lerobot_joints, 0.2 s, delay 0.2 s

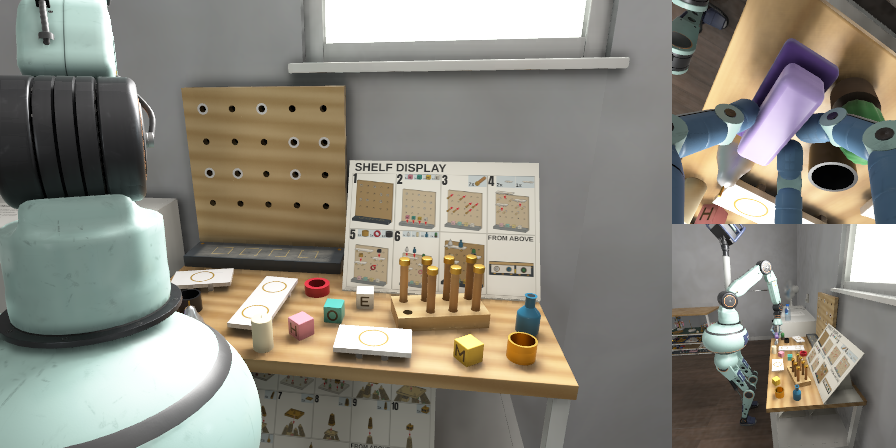R joints -32 45 117 -24 24 53, 330 187 68, -7 -17 -98, 100 1 -7, 22, tips 0 -27 145, 11 11 141, -10 11 141. Torso joints 301. Base. Camera -424 -311 502, 93 15 -33, 15 -99 -2
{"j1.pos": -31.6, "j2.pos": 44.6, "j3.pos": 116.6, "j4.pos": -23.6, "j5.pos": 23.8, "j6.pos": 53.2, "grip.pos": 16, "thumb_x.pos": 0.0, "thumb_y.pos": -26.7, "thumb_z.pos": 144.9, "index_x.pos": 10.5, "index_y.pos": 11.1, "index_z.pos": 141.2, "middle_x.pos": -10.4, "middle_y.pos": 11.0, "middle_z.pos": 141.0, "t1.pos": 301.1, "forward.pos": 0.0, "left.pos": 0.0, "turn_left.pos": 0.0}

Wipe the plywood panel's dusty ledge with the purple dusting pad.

{"j1.pos": -31.5, "j2.pos": 40.7, "j3.pos": 107.4, "j4.pos": -13.4, "j5.pos": 41.4, "j6.pos": 28.6, "grip.pos": 4, "thumb_x.pos": 0.0, "thumb_y.pos": -10.0, "thumb_z.pos": 138.9, "index_x.pos": 2.4, "index_y.pos": 1.9, "index_z.pos": 136.1, "middle_x.pos": -1.4, "middle_y.pos": 1.7, "middle_z.pos": 136.0, "t1.pos": 301.1, "forward.pos": 0.1, "left.pos": -0.1, "turn_left.pos": 0.0}
